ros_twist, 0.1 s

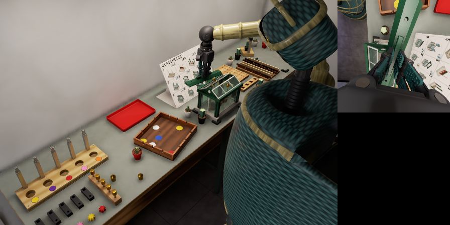R 744 -372 290, 0 0 -100, 100 -6 0, 12. Base. Camera -239 676 1134, 61 -49 -62, -63 -78 0

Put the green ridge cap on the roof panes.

twist: {linear: {x: -0.051, y: -0.231, z: 0.000}, angular: {x: -0.03, y: 0.03, z: 0.40}}
gripper: {position: 0.000}
cmd_vel: {linear: {x: 0.000, y: 0.000}, angular: {z: 0.00}}
